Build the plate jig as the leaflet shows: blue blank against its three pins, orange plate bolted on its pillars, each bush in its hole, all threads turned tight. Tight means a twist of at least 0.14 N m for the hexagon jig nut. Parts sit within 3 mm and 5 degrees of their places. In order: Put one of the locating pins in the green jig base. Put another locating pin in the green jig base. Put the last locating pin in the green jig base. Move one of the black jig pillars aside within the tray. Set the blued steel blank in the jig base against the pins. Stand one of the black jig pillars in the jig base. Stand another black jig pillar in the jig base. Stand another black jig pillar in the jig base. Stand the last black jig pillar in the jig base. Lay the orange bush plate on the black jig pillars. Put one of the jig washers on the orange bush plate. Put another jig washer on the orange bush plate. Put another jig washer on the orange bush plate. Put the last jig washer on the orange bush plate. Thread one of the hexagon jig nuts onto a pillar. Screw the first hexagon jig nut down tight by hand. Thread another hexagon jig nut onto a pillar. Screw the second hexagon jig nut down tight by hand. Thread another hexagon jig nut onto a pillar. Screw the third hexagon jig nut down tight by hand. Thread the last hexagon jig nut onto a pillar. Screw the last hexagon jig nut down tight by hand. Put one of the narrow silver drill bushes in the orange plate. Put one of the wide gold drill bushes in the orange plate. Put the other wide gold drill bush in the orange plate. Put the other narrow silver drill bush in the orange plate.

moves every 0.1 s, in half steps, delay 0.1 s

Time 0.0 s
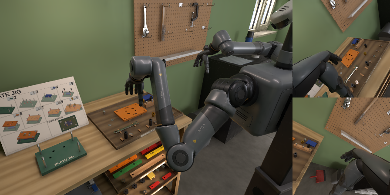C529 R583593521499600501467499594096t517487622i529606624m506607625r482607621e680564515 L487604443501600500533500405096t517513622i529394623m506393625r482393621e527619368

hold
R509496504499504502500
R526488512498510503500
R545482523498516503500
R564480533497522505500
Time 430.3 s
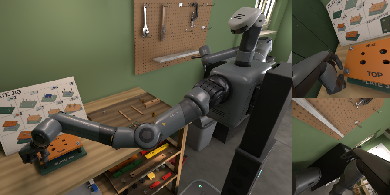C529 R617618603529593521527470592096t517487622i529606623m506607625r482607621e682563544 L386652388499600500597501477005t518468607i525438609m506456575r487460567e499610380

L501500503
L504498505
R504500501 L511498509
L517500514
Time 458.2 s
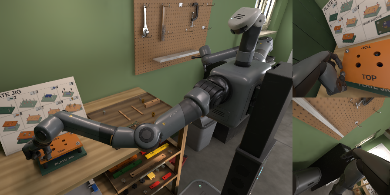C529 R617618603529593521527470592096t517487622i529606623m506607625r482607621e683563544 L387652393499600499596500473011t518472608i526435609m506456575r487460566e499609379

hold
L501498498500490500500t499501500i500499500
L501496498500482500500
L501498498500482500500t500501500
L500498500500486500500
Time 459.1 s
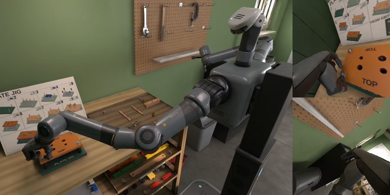C529 R617618603529593521527470592096t517487622i529606623m506607625r482607621e683563544 L387652392499600499599500487012t517473608i526434609m506456575r487460567e500611379

hold
L502500501
L502502501t500497499i500503499m500500499r500500499
L500502500t500499500i500501500m500499500r500500501
Lt500498499i500502499m500500499r500500499
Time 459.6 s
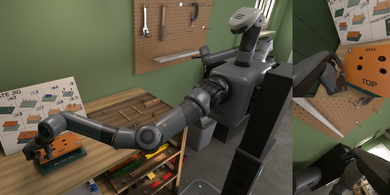C529 R617618603529593521527470592096t517487622i529606623m506607625r482607621e683563544 L387652393499600499599501487010t517472607i526435608m506456575r487460566e500611378

L500500500501498498500t500500501i500500501m500500501r500500501
Lt500499500i500502500
L500500500500500500500t500497500i500504500
Lt500496500i500505500
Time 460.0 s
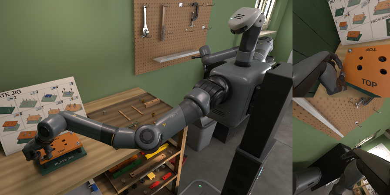C529 R617618603529593521527470592096t517487622i529606623m506607625r482607621e683563544 L387652393500600500599500488008t518471608i525437609m506456575r487460567e500611379

Li500505500
Lt500498500i500505500
Lt500498500i500505500
Lt500502500i500505500
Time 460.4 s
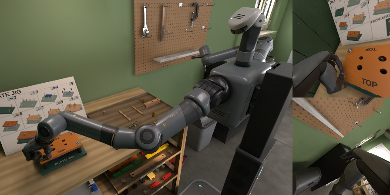C529 R617618603529593521527470592096t517487622i529606623m506607625r482607621e683563544 L387652393500600500599500488002t518468608i525443609m506456575r487460567e500611379

Lt500501500i500501500
Lt501494497i500506496m500500498r500500498
Lt501487494i499511492m500500497r500500497
Lt502483492i499514490m500500497r500500497
Lm500500497r500500497
